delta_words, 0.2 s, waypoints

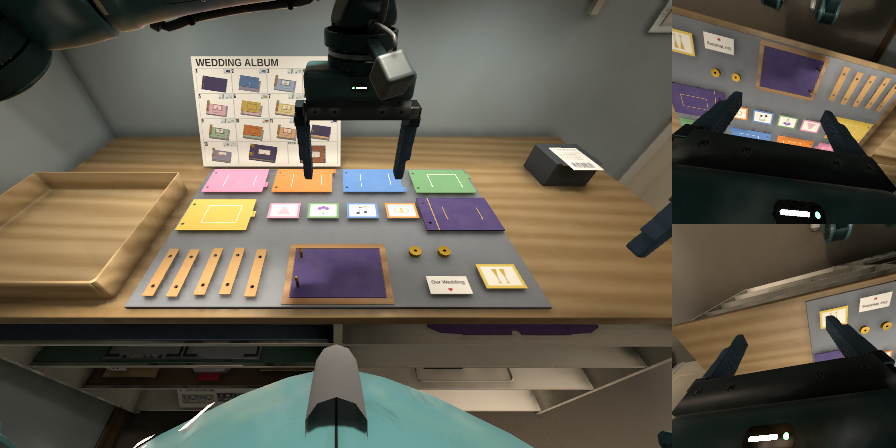R 439 244 215, 0 100 0, -100 0 0, 110. L 24 189 305, 0 100 0, -100 0 0, 110. Base. Head 0 44. Camera 436, 0 69 72, 100 0 0

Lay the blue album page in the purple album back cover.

R tipaway 0 close 40 L away 1 tipaway 0 close 40 B500500500 E499500
